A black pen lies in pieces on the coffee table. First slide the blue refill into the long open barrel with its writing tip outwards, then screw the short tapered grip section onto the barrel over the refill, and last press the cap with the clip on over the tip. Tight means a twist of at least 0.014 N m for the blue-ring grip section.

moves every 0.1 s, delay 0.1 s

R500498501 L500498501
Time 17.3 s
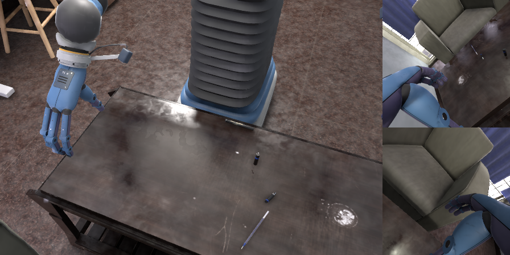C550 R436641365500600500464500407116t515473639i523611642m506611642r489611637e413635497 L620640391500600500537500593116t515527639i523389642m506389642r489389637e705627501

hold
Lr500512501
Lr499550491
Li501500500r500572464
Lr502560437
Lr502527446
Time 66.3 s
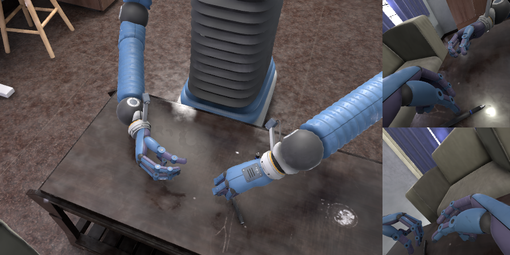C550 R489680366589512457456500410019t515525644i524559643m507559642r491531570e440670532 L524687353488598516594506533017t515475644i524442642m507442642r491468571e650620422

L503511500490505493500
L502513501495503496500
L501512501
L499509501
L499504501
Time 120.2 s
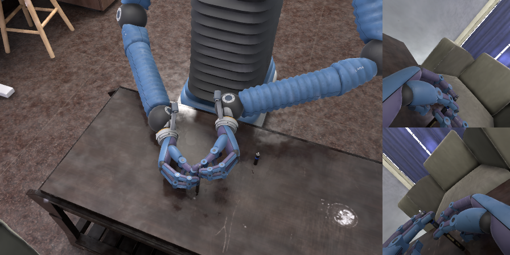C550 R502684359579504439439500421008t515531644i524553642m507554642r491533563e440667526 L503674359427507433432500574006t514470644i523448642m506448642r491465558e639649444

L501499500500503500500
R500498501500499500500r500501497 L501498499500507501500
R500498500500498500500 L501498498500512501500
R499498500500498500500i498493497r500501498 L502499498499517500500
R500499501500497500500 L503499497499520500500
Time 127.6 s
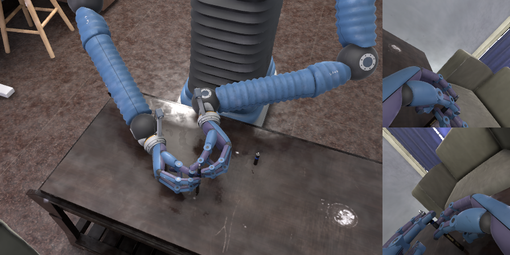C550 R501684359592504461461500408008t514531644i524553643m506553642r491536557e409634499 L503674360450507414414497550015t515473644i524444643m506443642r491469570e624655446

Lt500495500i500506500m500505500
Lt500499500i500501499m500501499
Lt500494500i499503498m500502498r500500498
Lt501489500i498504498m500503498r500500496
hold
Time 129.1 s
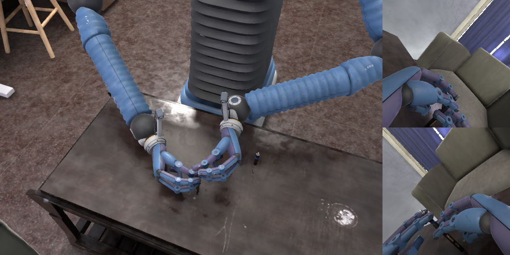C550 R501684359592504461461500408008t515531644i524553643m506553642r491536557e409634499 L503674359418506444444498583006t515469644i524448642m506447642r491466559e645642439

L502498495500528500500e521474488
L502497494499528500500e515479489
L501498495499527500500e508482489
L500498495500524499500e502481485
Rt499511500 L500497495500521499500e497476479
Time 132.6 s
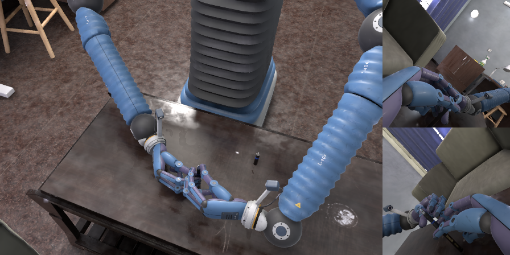C550 R501684359592504461461500408008t515531644i524553643m506553642r491536557e409634499 L502674357454507589589500546014t514473645i524444643m506443642r491464558e604600401

L503498503500486500500
L505498503500479500500
L506498505500473500500e558501509
L505498506501468500500t500500499i500498500r500501502e563509517
L505498507501466501500r500502503e563523527
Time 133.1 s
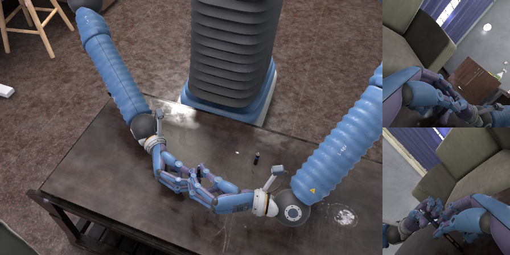C550 R501684359592504461461500408008t515531644i524553643m506553642r491536557e409634499 L503674358431507572572501569014t515473645i524444643m506443642r491464558e625598403

L505498507501467501500r500502505e555534533
L503498507501471500500e541535533
L502498506500475500500r500501503e529536532
L501499506500477500500e520540534
R500499501t500511499 L500500507501478500500e514543535
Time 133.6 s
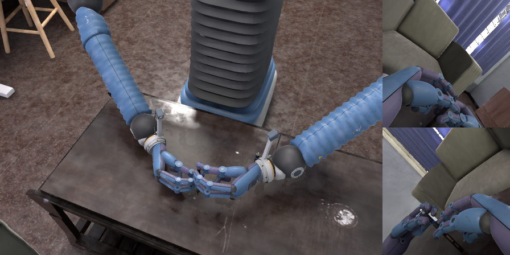C550 R501684359592504461461500408008t515531644i524553643m506553642r491536557e409634499 L503674358404506527527500596015t515473644i524442643m506443642r491466563e651612418

L500498506500479501500e508543536
L500498506500480501500i500501500r500501503e502538531
L499498506500477501500t500501500r500501504
L498498507500472500500r500501504
L497500507500469500500r500501503
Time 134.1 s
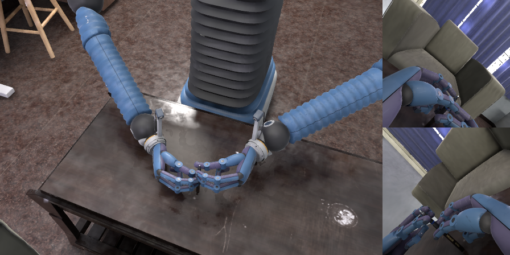C550 R501684359592504461461500408008t514531644i524553643m506553642r491536557e409634499 L503674359401505489489499599015t515473644i524443643m506443642r491468567e656631435

L496500507501467500500
L495499507501465500500
L494499508500465500500r500500501
L494498507500467500500
L494498506500472500500
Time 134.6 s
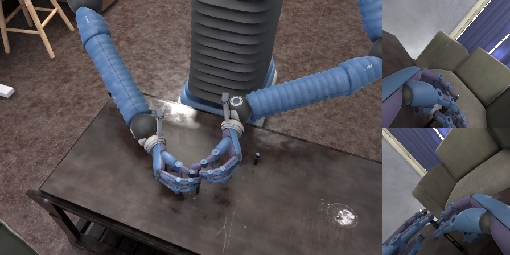C550 R501684359592504461461500408008t514531644i524553643m506553642r491536557e409634499 L503674359423506436436498577015t514474644i524443643m506443642r491469570e641648444

L495497504499478500500i499500500e456521510
L496498503499485500500e468512505
L497497501499491501500
hold
R501499501
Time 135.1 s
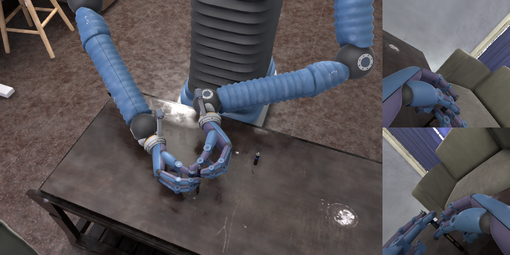C550 R501684359592504461461500408008t514531644i524553643m506553642r491536557e409634499 L502674360449506414414498551016t514474644i523443643m506443642r491469570e624658450

hold
hold
hold
hold
L501498500
hold
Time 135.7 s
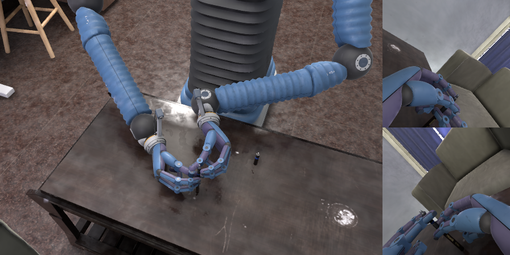C550 R501684359592504461461500408008t514531644i524553643m506553642r491536557e409634499 L502674360450506414414498550016t514474644i523443643m506443642r491469570e623658450

R500498500 L501498500
hold
hold
hold
L501498500501500500500t500498500i500504500m500504500
L501498500502500500500t500496500i500506500m500505500
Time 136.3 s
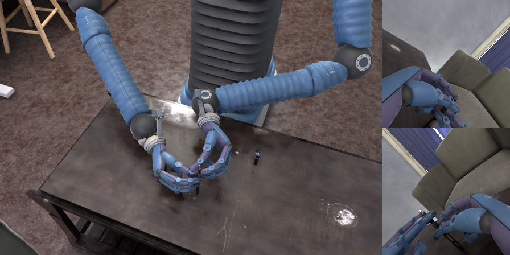C550 R501684359592504461461500408008t514531644i524553643m506553642r491536557e409634499 L503674359450506414414498550016t514474645i523443643m506443642r491469570e623658450

L501498500i500506500m500505500
Rt502511500 Lt500501500i500506500m500506500
L501498500500502500500t500501500i500501499m500501499
L501498500500505500500t501495500i500502498m500501498r500500499
R501498501 L503498499500511500500t501489500i499502498m500502498r500500496
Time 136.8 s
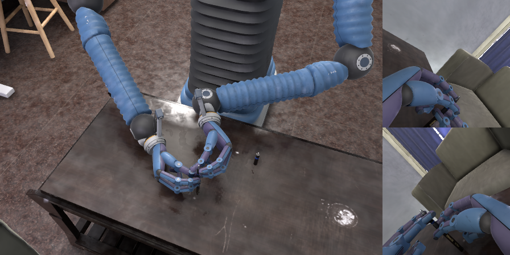C550 R501684359592504461461500408008t515531644i524553643m506553642r491536557e409634499 L503674359449508414414497551009t514474644i524450643m506449643r491469570e624658450

L504498498499516500500t501489500i499503499e530484490
L505498497499522501500i499504498m500504498r500500496e538477486
L505498496499526501500i499505498r500499496e541473484
L505499496500528500500e541470484
L504498495499528500500r500499497e536469484
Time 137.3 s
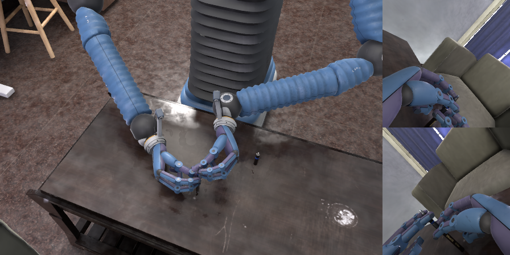C550 R501684359592504461461500408008t515531644i524553643m506553642r491536557e410634499 L503674359425506434434497575006t515470645i524449642m507449642r491468565e640649445

L504498495499528500500r500499497e530470485
L503498495499528500500e524474487
L503497494500529501500r500499497e518479489
L502497494500528501500e510478485
L501498495499525500500r500498498e503474478
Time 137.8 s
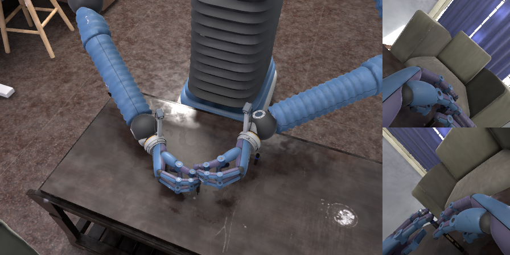C550 R502684359592504461461500408008t515531644i524553643m506553642r491536557e410634499 L503674358403504478478498597006t514470645i524449642m507449642r491467560e655635438

R499498501 L500498495499521499500e497468470
L500499495500520499500
L499498495500520500500e485459462
L499497495499521500500e478459462
L499497496499523500500e471462464
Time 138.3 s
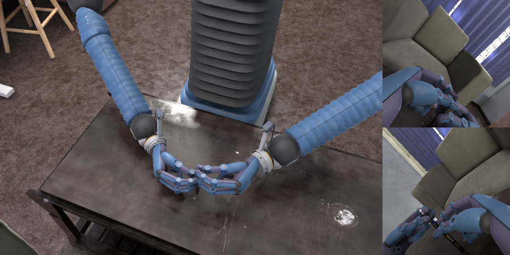C550 R501684359592504461461500408007t515531644i524553643m506553642r491536557e409635499 L503674358401504517516498599006t515470645i524449642m507449642r491465558e654618424

L498498496499526500500e462466465
L496498495499528500500e452470466
Rt500511499m499495498 L496498495499529500500
L495497496499529500500
L495497496499529500500
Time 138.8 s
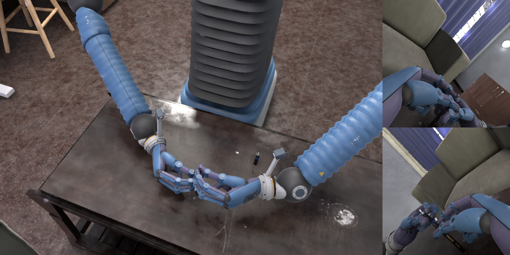C550 R501684359592504461461500408008t515531644i524553643m506553642r491536557e409635499 L503675357418503558558500582006t515470645i524449642m507449642r491465558e636602407

L495497497499527500500
L495497498499523500500
L496497500499517500500
L497497501499512500500
L498497501500507500500
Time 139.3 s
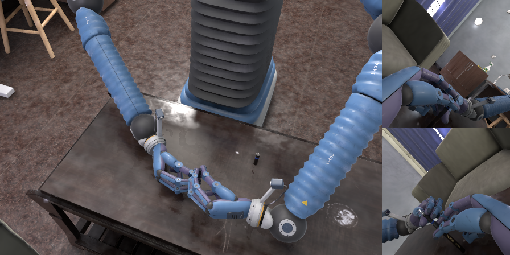C550 R501684359592504461461500408008t515531644i524553643m506553642r491536557e409635499 L503675357449504586586501551006t515470645i524449642m507448642r491465558e608601401

R500498501 L499497501
R501498501
hold
hold
hold
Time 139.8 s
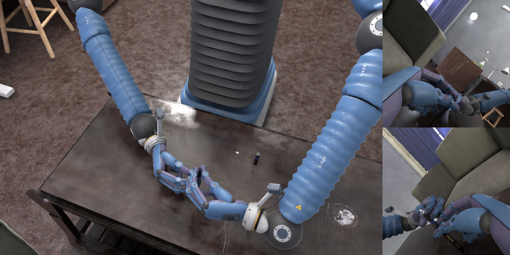C550 R501684359592504461461500408008t515531644i524553643m506553642r491536557e409635499 L503674357455504589589501545006t514470645i524449642m507448642r491465558e603602401

L500498501
R500498501t499511500
L499498502
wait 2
Lm499503499r500499499
hold
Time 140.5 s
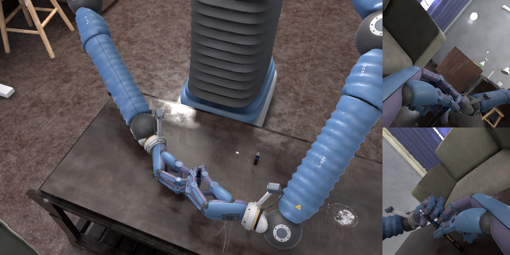C550 R501684359592504461461500408007t514531645i524553643m506553642r491536557e409635499 L503674357455504589589501545006t514470645i524449642m507448642r491465558e603602401

L500498501t501494500i499503499
Lt500498500i500501500m501501500r500501501
Lt500501500i500500499m501500500
Li500499500m500499500
L500498501t500501500m500499499
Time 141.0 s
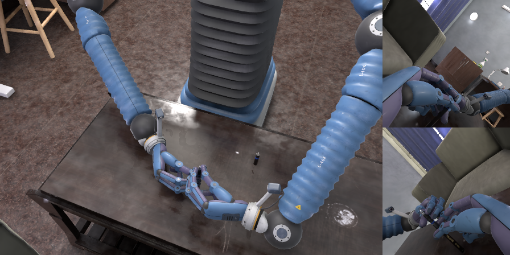C550 R501684359592504461461500408007t514531645i524553643m506553642r491536557e409635499 L503674357455504589589501545009t514472645i524448642m507448642r491465558e603602401

Lt500501500i500499500m500498499
Lt500502500i500498499
hold
Li500498500m500498500r500501502
L500498501500497500500i500497501m500497501r500502506
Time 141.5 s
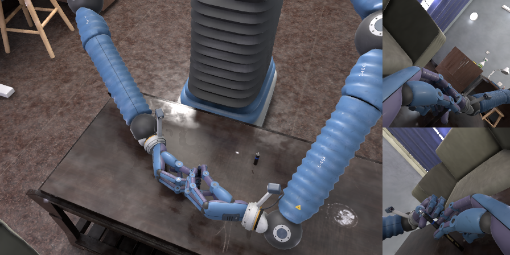C550 R501684359592504461461500408007t514531645i524553643m506553642r491536557e409635499 L503675357455504589589501545013t514474645i524446642m507446641r491465558e603602401

L501498502500493500500r500503508
Rt502511499 L503498502500487499500r500502508
L504498503501480499500r500501506
L505498505501473499500e558497508
L505498506501469499500
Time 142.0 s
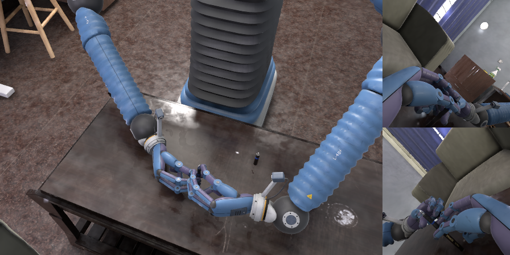C550 R501684359592504461461500408007t514531644i524553643m506553642r491536557e409635499 L503675357436504577577500564016t514474645i524443643m507443642r491468569e617600402

L505498507501466498500
L505499508502466498500e559528531
L504498507502471498500e544531531
L501498506501476499500e530533530
L500498506501479499500e521538533
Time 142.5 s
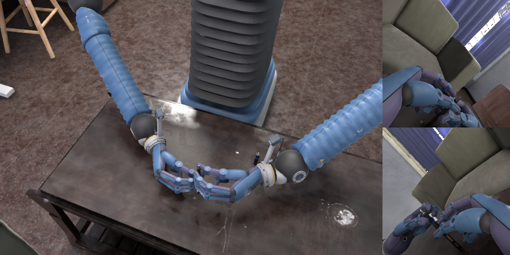C550 R501684359592504461461500408007t514531644i524553643m506553642r491536557e409635499 L503674357405505532532496595016t514474645i524443643m507443642r491468570e648607414

R500499501 L500499506501480499500e515542535
L501498505500482500500e510543536
L500499505500483500500e504541533
L500498505500483500500
L499497505500480500500
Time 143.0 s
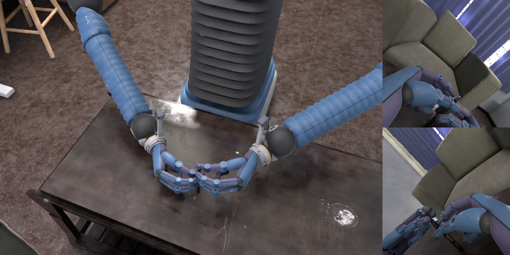C550 R502684359592504461461500408007t514531644i524553643m506553642r491536557e409634499 L503674358400506500499495600016t514474645i524443643m507443642r491468570e657627432

L498498506501475499500e490519512
L497499507501470498500
L497499508501467498500
L495499507501466498500
L494499507500466499500e453537515
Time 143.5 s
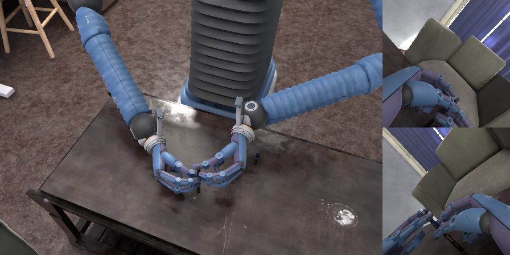C550 R501684359592504461461500408007t514531644i524553643m506553642r491536557e409634499 L503674358412509453452494588017t514474645i524443643m507443642r491468570e652638439

L494498506500467499500e448535514
L495498506500471499500e449530513
L495497504500477499500
L496497503499484500500
L497497501499491500500
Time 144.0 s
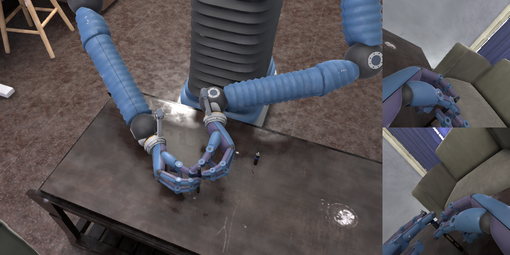C550 R501684359592504461461500408007t515531644i524553643m506553642r491536557e409634499 L503675359445512417417494555017t514475645i524443643m507443642r491468570e629654446

L499498501499496500500
hold
hold
hold
hold
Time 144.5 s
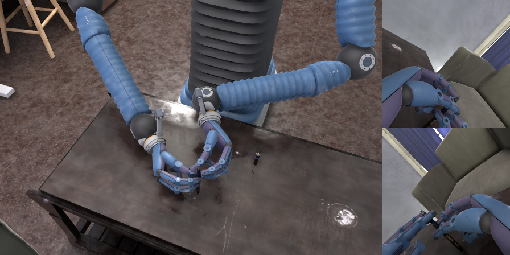C550 R501684359592504461461500408007t515531644i524553643m506553642r491536557e409634499 L503674359449511414414495550017t514475645i524443643m507443642r491468570e624656447

hold
L501498499
hold
hold
hold
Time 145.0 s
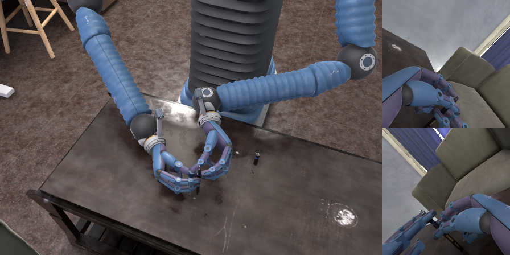C550 R501684359592504461461500408007t515531644i524553643m506553642r491536557e409634499 L503674359449511414414495550017t514475645i524443643m507443642r491468570e624656447

L500498501499500499500t501501500i500504500m500503500
L500498502498500499500i500506500m500506500
Li500506500
L500498501499500500500t500501500i500506500m500506500
L500498501499502500500i500506500m500506500
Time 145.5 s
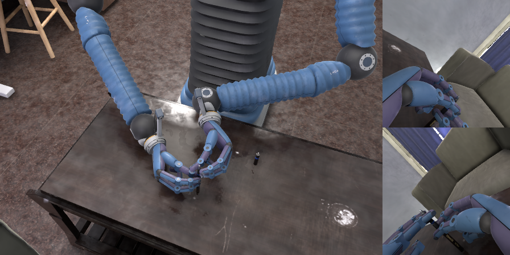C550 R501684359592504461461500408007t515531644i524553643m506553642r491536557e409634499 L503674359450510414414497550011t515475645i524449643m507448642r491468570e624656447

L501499500499506500500i500505499m500506499
L503499499500511500500t500496500i499502498m499501498
L503498498500516501500t500490500i499502498m499501498r500500497e529484490
L504498497500522501500t500489500m499502498r500500496
L505498496499526501500i499504498m500505498
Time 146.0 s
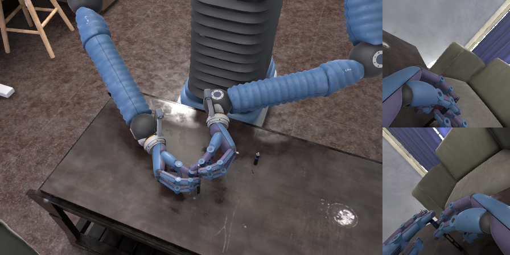C550 R501684359592504461461500408007t514531644i524553643m506553642r491536557e409634499 L503674359435509425424496565007t515474645i524452642m506451642r491468568e632652445

L505498497499527501500t501492500i499505498r500499496e540470485
L504498496500528501500
L503498495500528501500r500499497
L503498495500528501500i498505498r500499497
L503498495499529501500
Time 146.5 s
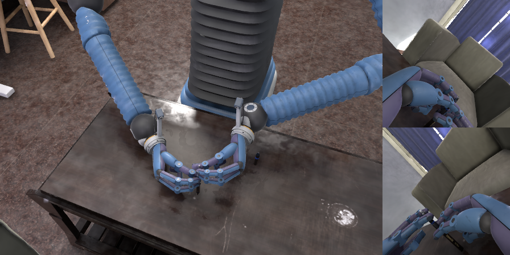C550 R501684359592504461461500408007t514531644i524553643m506553642r491536557e409634499 L503674358407506464463496593007t514473645i524452642m507451642r491467563e651638438

L502498495499528501500r500499497e510480488
L501498496500524500500e504483487
L500498496500519499500r500499497e499485486
L500499497500516500500e495479480
L500498497500516500500
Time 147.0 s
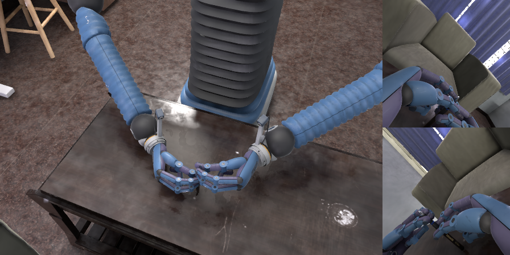C550 R502684359592504461461500408007t514531644i524553643m506553642r491536557e409635499 L503674358400505504504497600007t515473645i524452642m507451642r491465558e657629433

L499498496499518500500e484458461
L499498496499520500500e478459461
L499498496500523501500e470463463
L498498495500526501500e460466465
L497498495500528500500
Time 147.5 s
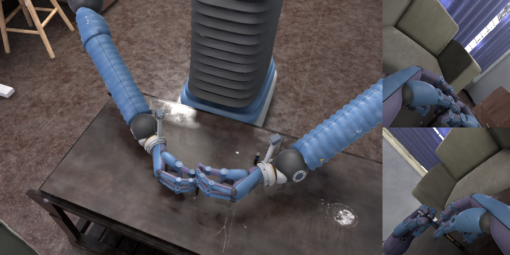C550 R502684359592504461461500408007t515531644i524553643m506553642r491536557e409635499 L504674357408503538538498592007t515474645i524452642m507451642r491465558e649610416

L496498496499528500500
L496498496499528500500
L495498496499528500500
L495497497500526500500
Rt500510500m500494497 L495498498500522501500
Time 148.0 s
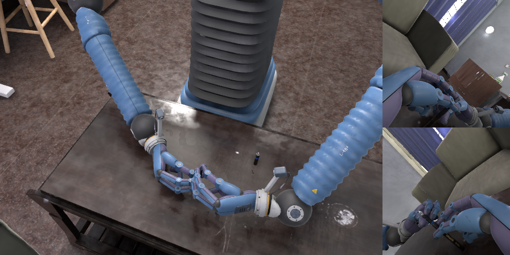C550 R502684359592504461461500408007t515531644i524553643m506553642r491536557e410635499 L503675357437504577577499563007t515474645i524452642m507451642r491465558e623600403

L497498499500516501500
L498497501499510501500
L499497501499505500500
L500497501500502500500
R500499501
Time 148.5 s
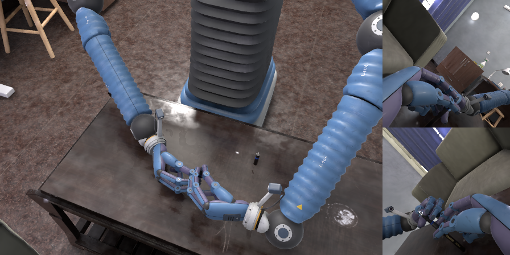C550 R501684359592504461461500408007t514531645i524553643m506553642r491536557e409635499 L503674357455504589589499546007t515473645i523453642m507451643r491465558e604602402

L500498501
hold
R500498501
hold
L499498502t502492500i499504499r500499500
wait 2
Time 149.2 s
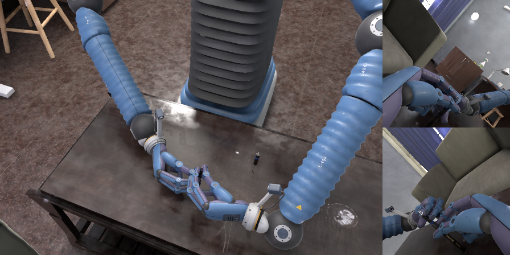C550 R501684359592504461461500408007t514530645i524553643m506553642r491536557e409635499 L503674357455503589589499545007t514473645i523453642m507451643r491465558e603602402

hold
R500498501 L499497502498500497500
R500497501t500511499m500496498 L498495503495500495500
L498494503494500493500
L498496503495500493500
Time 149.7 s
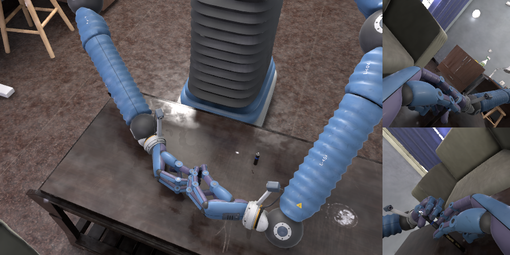C550 R501684359592504461461500408007t514530645i524553643m506553642r491536557e409635499 L503674357455507589589498546007t515473645i523453643m507451643r491464558e605599401

R500499501 L499497502497500496500
R500500501 L499499502
hold
hold
hold
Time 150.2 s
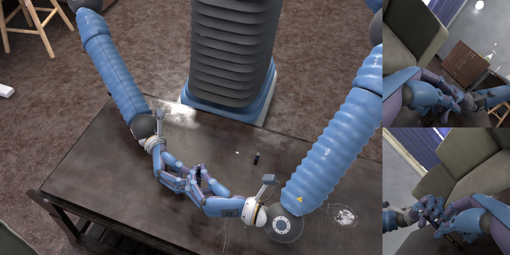C550 R501684359592504461461500408008t514530645i524553642m506553642r491536557e409635499 L502674358455514588589495546007t515474645i524452643m507451643r491464558e607595399

Lt500496500i500502499m500503499
Lt501500500i500501500m500501500
Lt500501500i500499500m500499500
L500498501
Lt500501500i500499499m500499499
Lt500501500i500498500m500499500
Lt500503500i499496500m500497500
Rt502511499 Li499497500
Li500498500m500497500r500501502
Li500496500m500496500r500502506
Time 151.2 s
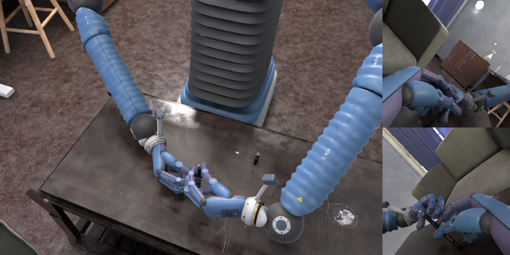C550 R501684359592504461461500408008t514530644i524553642m506553642r491536557e409635499 L502674358455514588589495546016t515478645i523448643m507447643r491464558e607595399

L500498501500499500500t500499500i501495500r500504508
L501498501500496500500t500498500r500503508
L503498502500490501500r500501506
L504498503500483501500t500497499m500500499r500500504e535498503
L505499504500477501500i500500499
